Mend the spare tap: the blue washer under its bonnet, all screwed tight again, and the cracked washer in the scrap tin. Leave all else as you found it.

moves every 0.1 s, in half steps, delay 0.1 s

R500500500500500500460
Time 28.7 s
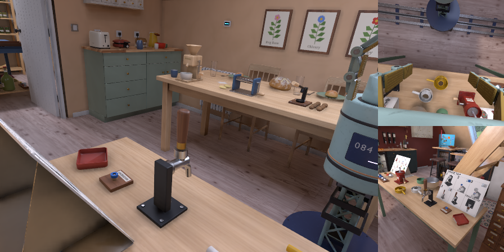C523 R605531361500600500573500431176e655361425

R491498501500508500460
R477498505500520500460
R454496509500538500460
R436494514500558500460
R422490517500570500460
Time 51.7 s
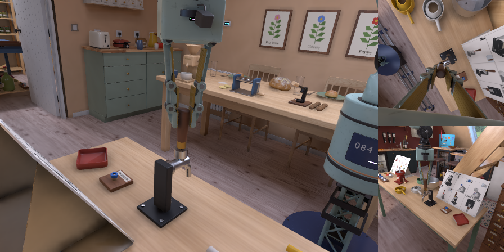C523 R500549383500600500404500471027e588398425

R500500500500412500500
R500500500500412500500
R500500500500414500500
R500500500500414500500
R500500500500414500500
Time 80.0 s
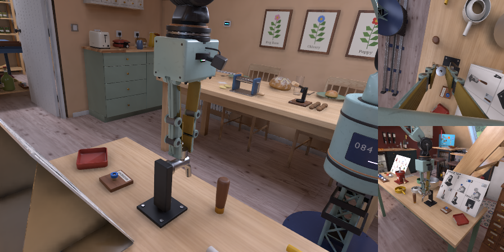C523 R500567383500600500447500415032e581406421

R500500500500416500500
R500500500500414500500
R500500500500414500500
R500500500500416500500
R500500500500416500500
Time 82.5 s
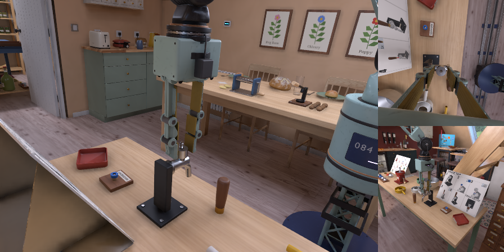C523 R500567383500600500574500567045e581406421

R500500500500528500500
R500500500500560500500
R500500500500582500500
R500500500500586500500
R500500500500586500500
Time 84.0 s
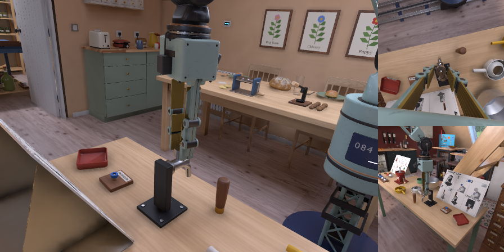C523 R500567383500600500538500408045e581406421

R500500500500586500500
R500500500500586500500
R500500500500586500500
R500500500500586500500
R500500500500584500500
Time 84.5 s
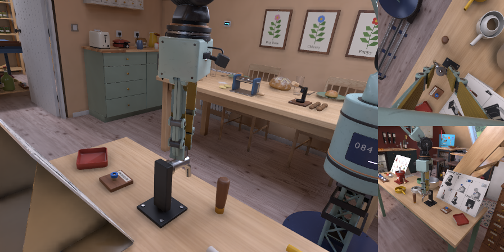C523 R500567383500600500462500407045e581406421

R500500500500584500500
R500500500500586500500
R500500500500586500500
R500500500500586500500
R500500500500586500500
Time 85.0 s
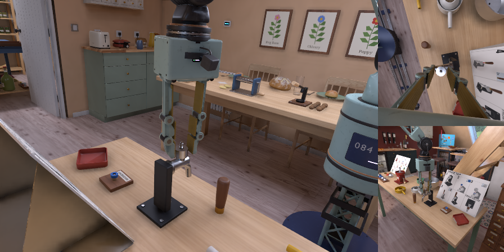C523 R500567383500600500408500460045e581406421

R500500500500586500500
R500500500500586500500
R500500500500586500500
R500500500500574500500
R500500500500544500500
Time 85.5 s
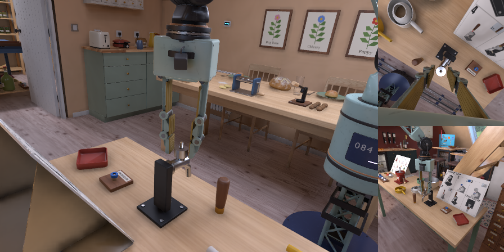C523 R500567383500600500407500536045e581406421

hold
hold
R500500500500498500460
R500500500500500500460
R500500500500500500460
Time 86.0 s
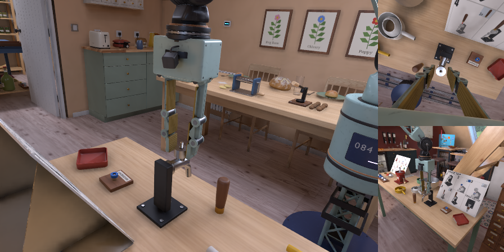C523 R500567383500600500415500553045e581406422

R500500500500500500460
hold
hold
R500500500500490500500
R500500500500458500500
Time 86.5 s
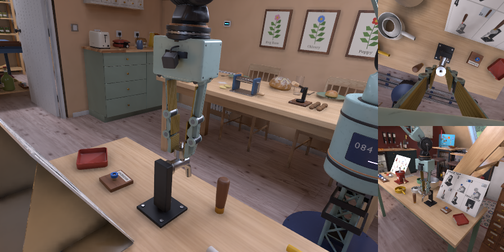C523 R500567383500600500415500553033e581406422

R500500500500430500500
R500500500500416500500
R500500500500416500500
R500500500500414500500
R500500500500416500500
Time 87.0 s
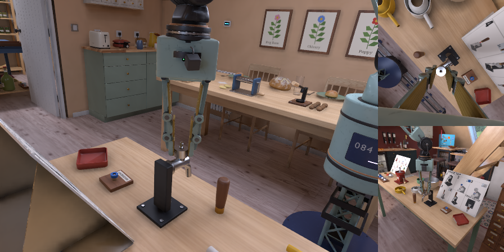C523 R500567383500600500400500491033e581406421

R500500500500416500500
R500500500500416500500
R500500500500414500500
R500500500500414500500
R500500500500414500500
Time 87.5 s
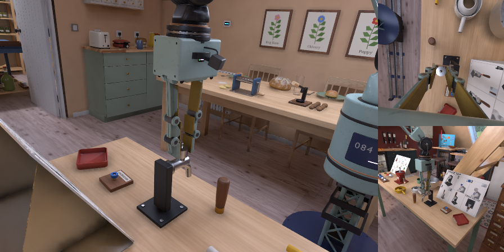C523 R500567383500600500434500424033e581406421

R500500500500416500500
R500500500500416500500
R500500500500416500500
R500500500500414500500
R500500500500414500500
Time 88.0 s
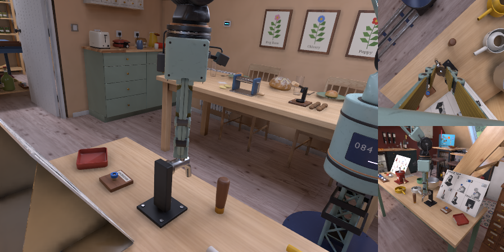C523 R500567383500600500505500400033e582406421

R500500500500416500500
R500500500500416500500
R500500500500416500500
R500500500500414500500
R500500500500414500500
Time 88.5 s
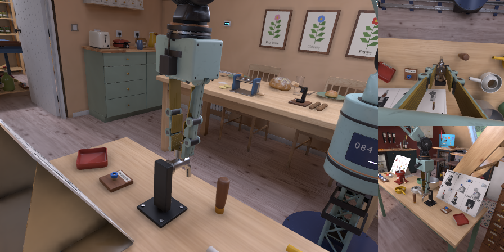C523 R500567383500600500573500432033e582406421

R500500500501416498500
R500500500501416498500
R500500500500414500500
R500500500498414499500
R500500500500416500500
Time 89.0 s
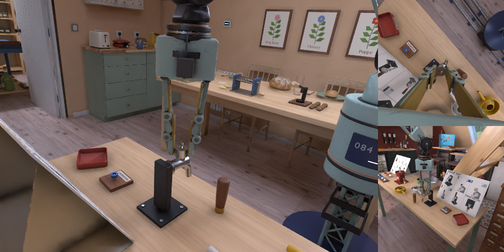C523 R500567383500600500600500494033e582406421

R500500500500416500500
R500500500500416500500
R500500500500416500500
R500500500500414500500
R500500500500420500500
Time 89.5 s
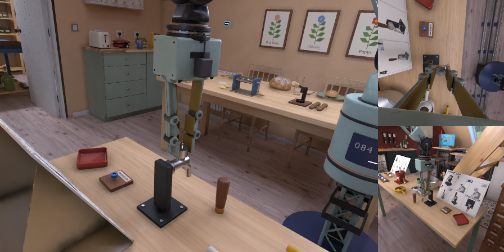C523 R500567383500600500571500570033e581406422

R500500500500450500500
R500500500500480500500
hold
hold
R500500500500500500512
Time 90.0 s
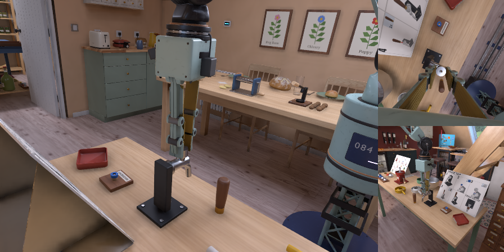C523 R500567383500600500546500589033e581406422

hold
hold
hold
R500500500500506500500
R500500500500536500500
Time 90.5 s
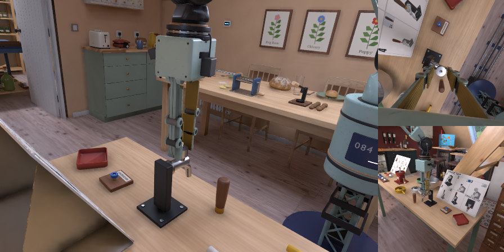C523 R500567383500600500546500589045e581406422

R500500500500566500500
R500500500500582500500
R500500500500586500500
R500500500500586500500
R500500500500586500500
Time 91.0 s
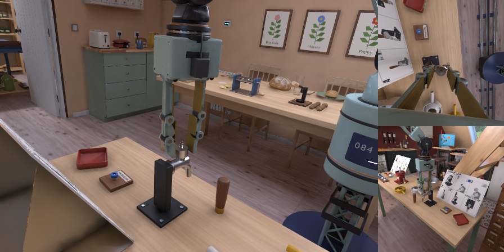C523 R500567383500600500589500545045e581406422

R500500500500586500500
R500500500500586500500
R500500500500586500500
R500500500500586500500
R500500500500586500500
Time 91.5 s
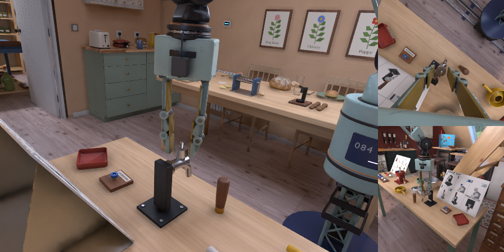C523 R500567383500600500595500469045e582406422

R500500500501586498500
R500500500501586498500
R500500500500584500500
R500500500500584500500
R500500500500586500500
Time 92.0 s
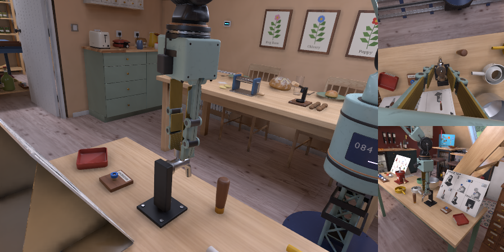C523 R500566383500600500547500411045e581406422

R500500500500586500500
R500500500500586500500
R500500500500586500500
R500502500500586500500
R500500500500586500500
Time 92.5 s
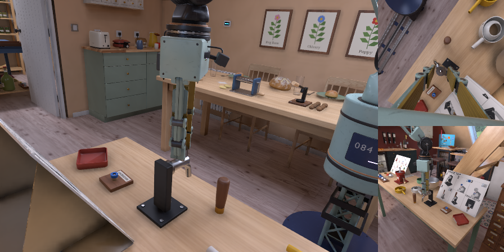C523 R500567383500600500471500404045e581406422

R500498500500586500500
R500500500500586500500
R500500500500584500500
R500500500500584500500
R500500500500586500500
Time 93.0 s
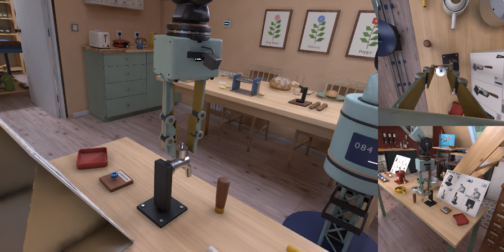C523 R500566383500600500416500445045e581406422

R500500500500586500500
R500500500500586500500
R500500500500570500500
R500500500500538500500
hold
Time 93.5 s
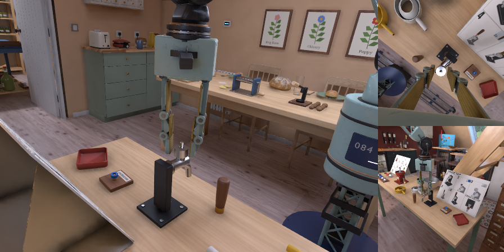C523 R500566383500600500402500520045e581406422

hold
R500500500500498500460
R500500500500498500460
R500500500500500500460
hold
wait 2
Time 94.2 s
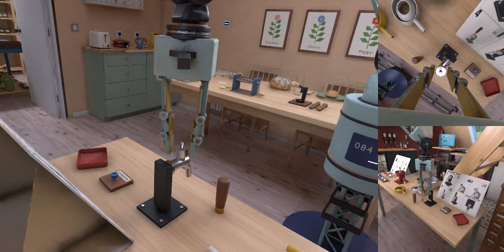C523 R500567383500600500402500521045e581406422

hold
R500500500500500500460
hold
hold
R500500500500484500500
